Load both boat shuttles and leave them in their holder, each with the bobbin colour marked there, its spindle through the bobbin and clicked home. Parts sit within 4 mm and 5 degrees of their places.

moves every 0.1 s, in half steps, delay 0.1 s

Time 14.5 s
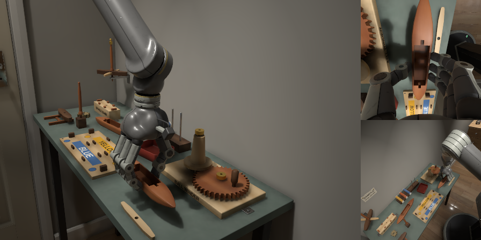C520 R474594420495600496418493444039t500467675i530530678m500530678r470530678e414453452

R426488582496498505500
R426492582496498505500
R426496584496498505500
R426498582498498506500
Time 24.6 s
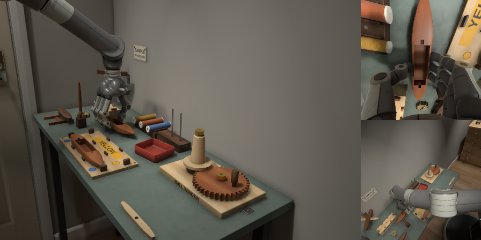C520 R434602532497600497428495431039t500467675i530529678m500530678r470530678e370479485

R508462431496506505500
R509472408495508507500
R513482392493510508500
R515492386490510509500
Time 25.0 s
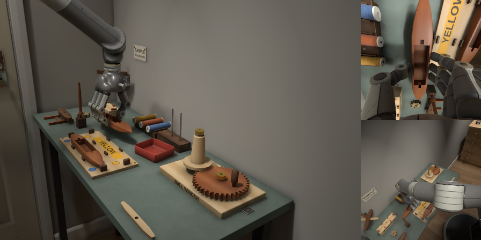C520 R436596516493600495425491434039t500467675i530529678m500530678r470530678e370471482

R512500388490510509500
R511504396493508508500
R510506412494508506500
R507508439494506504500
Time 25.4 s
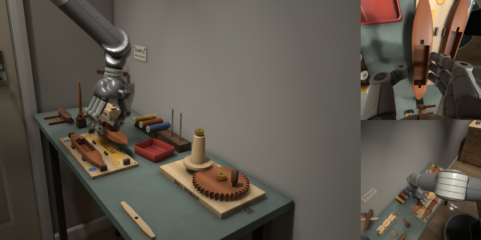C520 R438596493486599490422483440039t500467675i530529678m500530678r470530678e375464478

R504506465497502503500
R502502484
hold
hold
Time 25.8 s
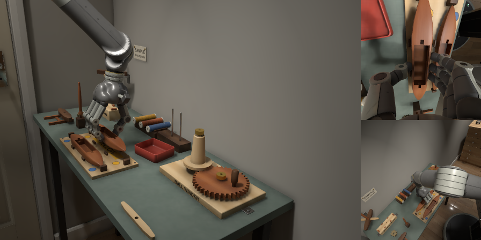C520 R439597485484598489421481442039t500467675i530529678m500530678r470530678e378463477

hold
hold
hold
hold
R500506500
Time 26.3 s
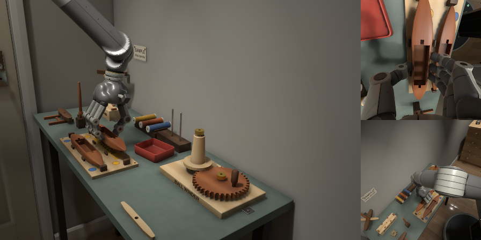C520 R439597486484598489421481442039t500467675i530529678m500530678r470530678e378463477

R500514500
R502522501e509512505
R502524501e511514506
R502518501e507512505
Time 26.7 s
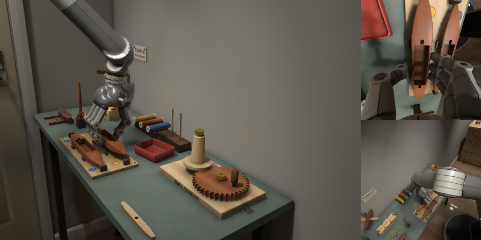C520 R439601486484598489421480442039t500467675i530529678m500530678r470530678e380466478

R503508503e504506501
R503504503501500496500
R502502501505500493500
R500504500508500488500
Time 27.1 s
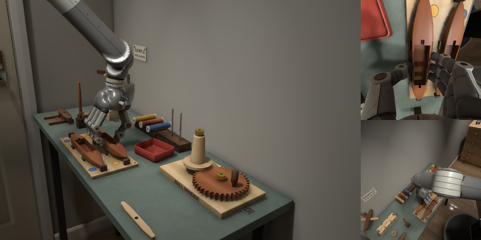C520 R440603486486599490420483442039t500468675i530530678m500530678r470530678e379466478

R497508497510500484500m500493498r500493498
R497506497510500484500
R499504497508500488500
R498500499
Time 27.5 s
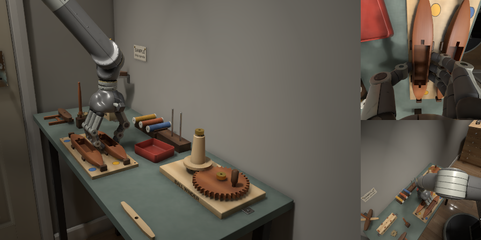C520 R439604485497600497419495441039t500468675i530530678m500530678r470530678e376462477

hold
hold
Rt500505499i500497499m500496499r500496499
Rt500499500i500499500m500499500r500499500
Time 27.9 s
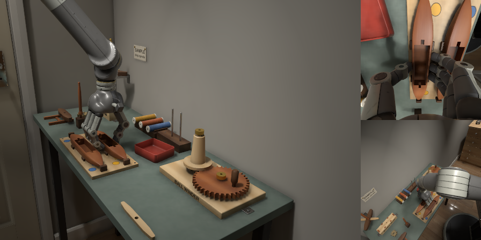C520 R439604486497600497419496441039t500468675i530530678m500530678r470530678e376462477

Rt500499500i500502500m500502500r500502500
Rt500498500i500503500m500503500r500503500
Rt500497500i500504500m500504500r500504500
Rt500495500i500505500m500506500r500505500
Rt500497500m500505500r500505500
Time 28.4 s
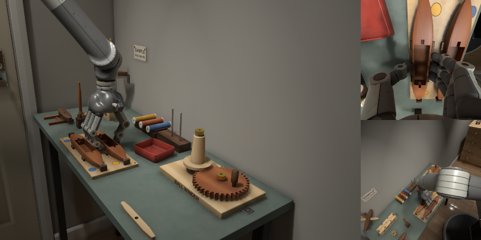C520 R439604486497600497419496441045t500465676i530533678m500533678r470533678e376462477

Rt500498500r500505500
Ri500503500m500504500
Ri500503500r500504500
Rr500504500
hold
Rm500503500
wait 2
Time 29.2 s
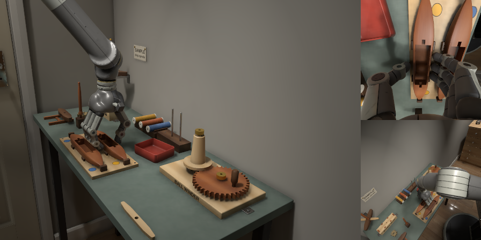C520 R440604486497600497419496441051t500462676i530536678m500536678r470536678e376462477

R497494497
R497482497
R496466499i500501500r500503501
R500456500i500499500m500499500r500499500
R502462501m500498500r500498500
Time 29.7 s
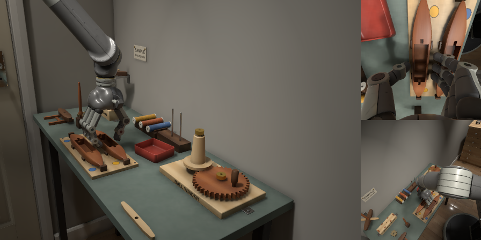C520 R439600486497600497419496441054t500462676i530538678m500539678r470539678e374459475

R500474500r500497500
hold
R500496500
R500500500
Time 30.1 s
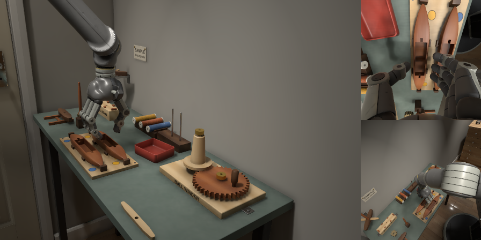C520 R439594485497600497419496441052t500462676i530537678m500537678r470537678e372456473

hold
Rt500499500r500501500
Rt500492503i500512502m500507502r500512502
Rt500474506i500537502m500525505r500537502
Rt500457503i500564493m500542502r500560495
Rt500455497i500572477m500542498r500568481
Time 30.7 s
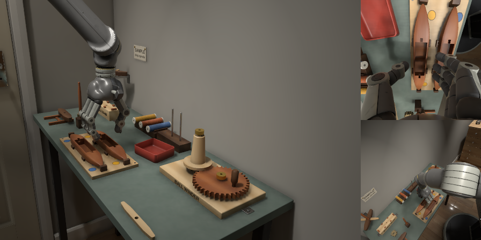C520 R439594486497600497419496441084t500447681i530562681m500554682r470561682e372456473

Rt500471495i500548478m500529495r500543483
Rt500485496i500521486r500518489
Rt500491497i500509493r500511491
Rt500495498r500510492
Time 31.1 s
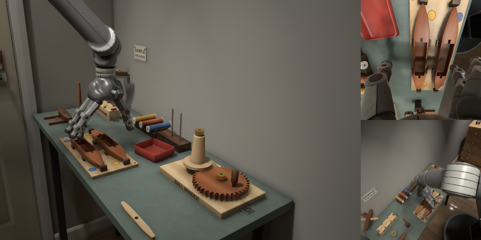C520 R439594486497600497419496441152t500411677i530621660m500589678r470615665e372456473

Rt500502499m500496500
R504498501501498498500t500511500m500488500
R508496503500494494500t500511500m500488500
R511492504498488489500t500510499m500489499
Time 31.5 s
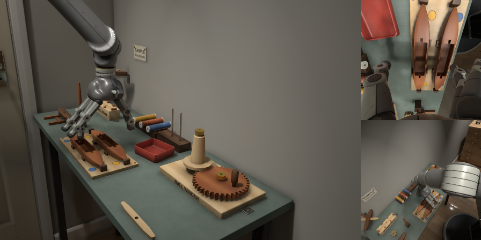C520 R440594486498600498420497440142t500415677i530625657m500581679r470625657e371455473

R517488506497482484500t500508499m500489499
R523484508498478480500t500507500m500489500
R526484509497476478500t500506500m500488500
R527486507497474478500t500507499m500487500
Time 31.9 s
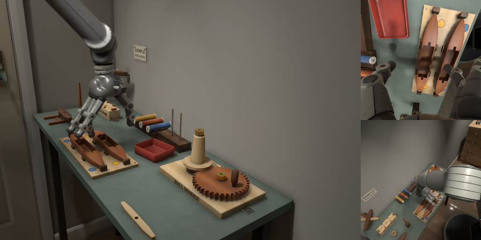C520 R443591487509600497428504431121t500424676i530625657m500569678r470625657e367454473

R527488507497474478500t500508499m500488500
R527486507498474476500t500508499m500488500
R527488507496474475500t500509500m500488500
R527490507496476475500t500509500m500488500
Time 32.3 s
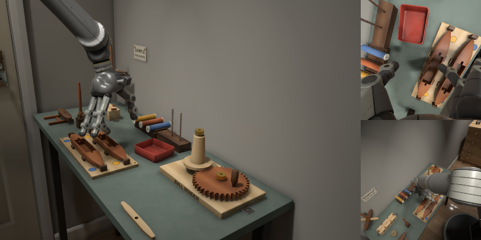C520 R450588489527596498445514418098t500433676i530625657m500554678r470625657e363453472

R527490507498476476500t500510500m500488500
R527490507498474476500t500510500m500488500
R528492506498474476500t500510500m500490500
R527492507497474478500t500510500m500495500
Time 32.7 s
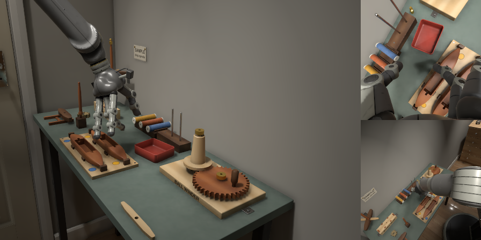C520 R457586491546589504468520407069t500444676i530625657m500537678r470625657e363450470

R530492506497474478500t500512500m500497500
R530492506498474476500t500512500
R530492506498476476500t500512500
R528494506497476478500t500501500i500499500m500497500
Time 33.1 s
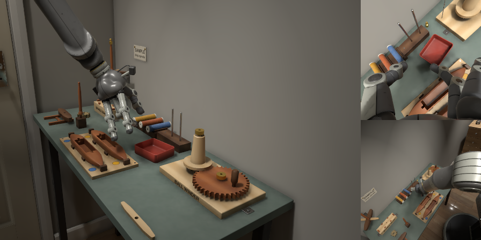C520 R463584492557581511489522403054t500456676i530625657m500533678r470625657e371446466

R527492507497474478500t500503499i500498502m500491498r500498502e542498489
R530494506498474476500t500501500i500500499m500499500r500500499e537504496
R530496506498474476500t500506499i500499501m500495499r500499501e536512500
R529496508500474477500t500502500i500500499m500505501r500501498e533514503
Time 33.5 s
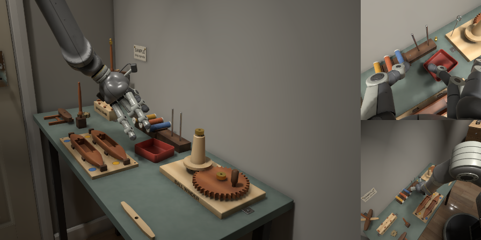C520 R470582494568570522511519403044t500460675i530625657m500528677r470623658e380446464

R530496506499474478500t500501500i500503498m500501500
R528496504497474478500t500502501m500504501r500504496
R530498506498474476500
R530500506498474476500i500502498r500505496
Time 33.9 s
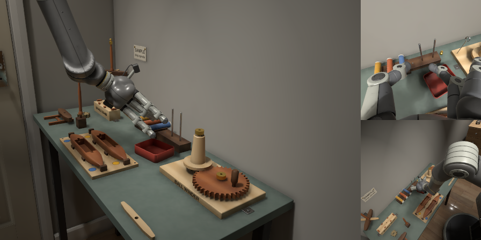C520 R477581496573559535534513407044t500463676i530623659m500530678r470620661e387450465

R530500504497474478500r500505496
R528500504498476480500t500501500m500501500r500503497
R524500504500480483500
R516500503500486487500
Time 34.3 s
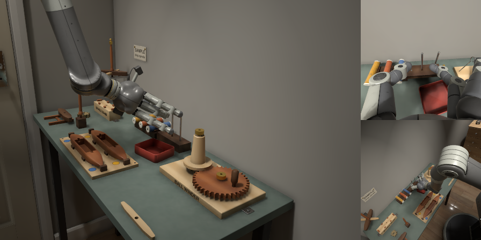C520 R484581498574546549554503416044t500465676i530624657m500532678r470623658e396458468

R508502503499492491500r500503497
R504500499499496496500
hold
hold
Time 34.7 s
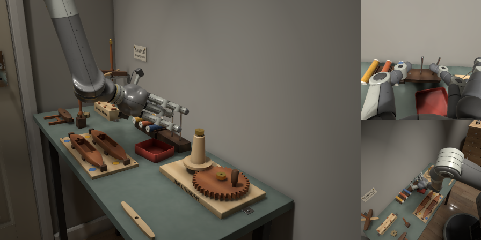C520 R485581498573542554559500419044t500465676i530624657m500532678r470622660e398460468

R500500500
hold
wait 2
R504500501t500506500m500495500r500503497
R509500503
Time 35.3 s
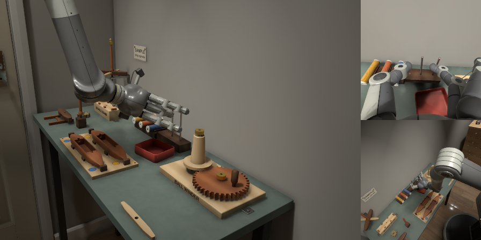C520 R486581498573542554559500419044t500465676i530624657m500532678r470622660e398460468

R515500505t500506500m500495500
R518500509t500503499i500499501m500496499r500503497
R519498511t500506498i500495504m500490497r500500499
R519498513t500501500i500501500m500499500r500505496e501508504
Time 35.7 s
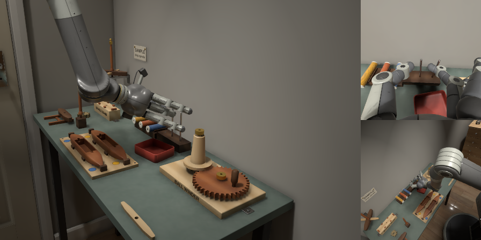C520 R489581499573542553559500419032t500471676i530624657m500527678r470621660e399461468

R514500509r500503497
R508500507t500498501r500503497
Ri500501499r500505496
Rr500505496
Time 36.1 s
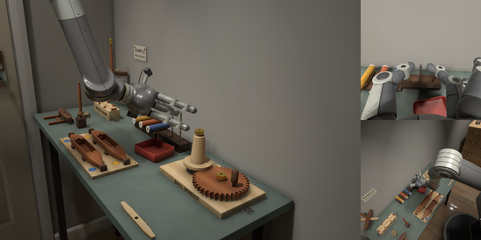C520 R492581502573542554559500419029t500472676i530624657m500525678r470619662e399462469

hold
Rr500503497
Rt500504500m500496500
Rt500505500
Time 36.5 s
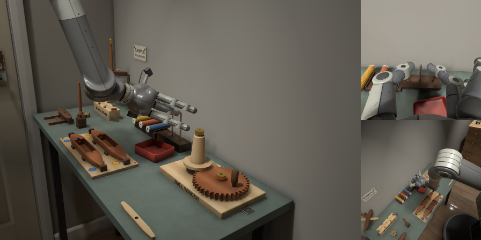C520 R492581502573542553559500419030t500472676i530624657m500525678r470624658e399462469

Rt500505500m500495500
Rt500505500m500495500
Rt500505500m500496500
Rt500505500m500495500
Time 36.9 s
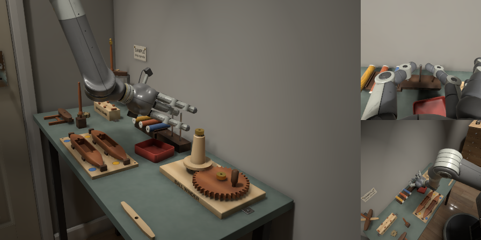C520 R492581502573542554559500419020t500477676i530624657m500520678r470624657e399462469

Rt500505500m500495500
Rt500505500m500495500
Rt500505500m500495500
Rt500505500m500495500
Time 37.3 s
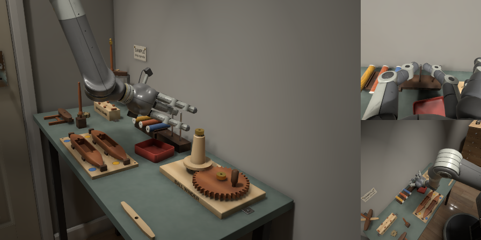C520 R492581502573542554559500419007t500484676i530624657m500514678r470624657e399462469

Rt500505500m500495500
Rt500502499m500497499
Rt500505497i500496504m500490495r500496504
Rt500509495i500493506m500484492r500493506
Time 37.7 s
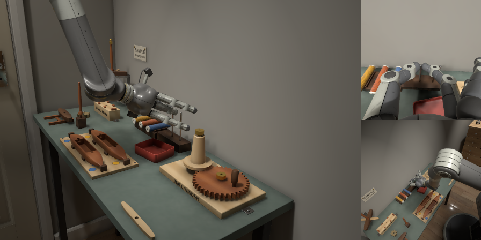C520 R492581502573542554559500419002t500486676i530624657m500512679r470624657e399462469

R500498500t500511495i500493506m500483492r500493506
R500492500i500492506r500492506
R500484500i500492506r500492506
R500472500i500492506r500492506
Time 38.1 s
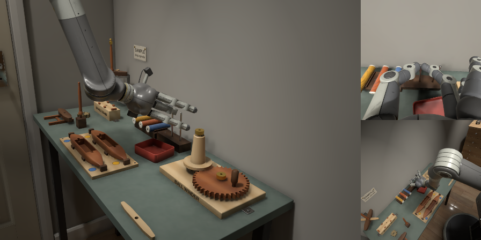C520 R492580502573542553559500419000t500487675i530617663m500510677r470617664e399462468

R498460499i500492505r500492505
R494454500498496495500i500492505r500492505
R487458502493488489500i500492505r500493504
R475474504485476482500i500492505r500493504e480490502
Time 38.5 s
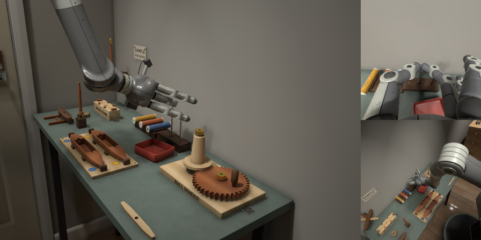C520 R491571502573541555561497421000t500487675i530606671m500510677r470606671e396454465

R464490504478466473500
R453506507472458465500
R448514509469454461500i500499500r500497501
R448518509467452461500e487538529
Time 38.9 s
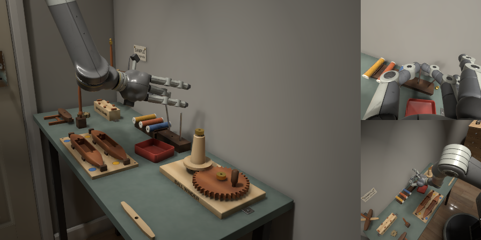C520 R482570503565537566576469443000t500487675i530599675m500510677r470600674e392457469

R446520508468450459500r500497501e485540531
R446522508468450459500i500498501r500496501e486540529
R446522508467450461500e477538528
R446522508467450461500e471538528
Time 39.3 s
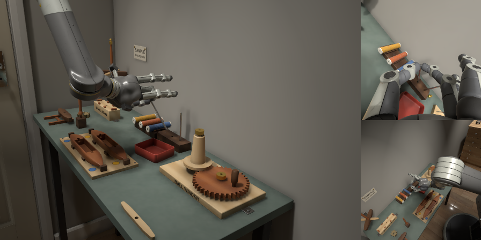C520 R469574505549538579575435486000t500487675i530598675m500510677r470595676e387465475

R446524508469450461500e467538528
R447524511469450461500e458540530
R447524511468452459500
R447524511468452459500
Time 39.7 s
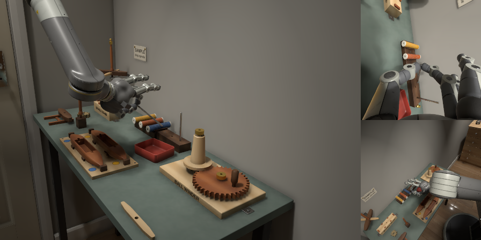C520 R459579507532545583553419524000t500487675i530597676m500510677r470594676e381472480

R447524511467452461500e427544525
R447524511467450461500e417550524
R445526512467450461500e410554519
R445528512467452461500e400560513
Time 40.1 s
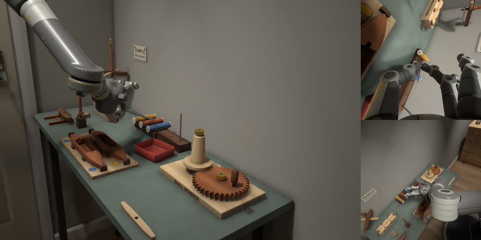C520 R446585510517559579510419558000t500487675i530597676m500510677r470594676e365482486

R445530512469454461500e401564505
R451528512472458465500e405564498
R459524509477464469500
R470516506485474478500
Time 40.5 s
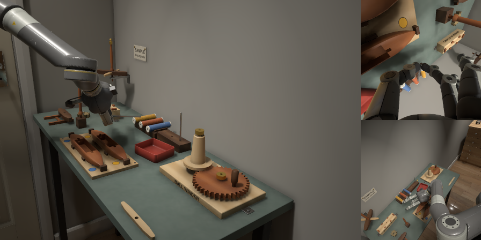C520 R434591512509573568465438571000t500487675i530597676m500510677r470594676e343495487

R483510505489486488500
R493506502496494494500
hold
R500500500500500500500
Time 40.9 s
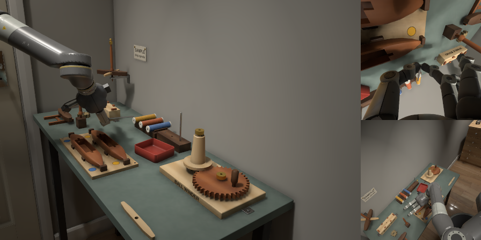C520 R430594513509577563449450570000t500487675i530597676m500510677r470594676e334502486

hold
hold
hold
R501498498
hold
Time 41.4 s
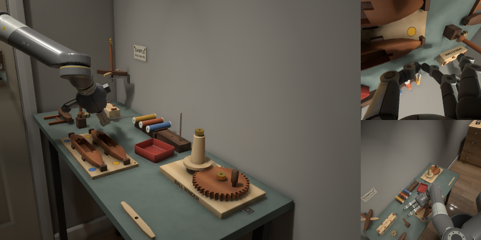C520 R430594513509577563449450570000t500487675i530597676m500510677r470594676e334501486

hold
hold
R498510506
R497520509501498498500
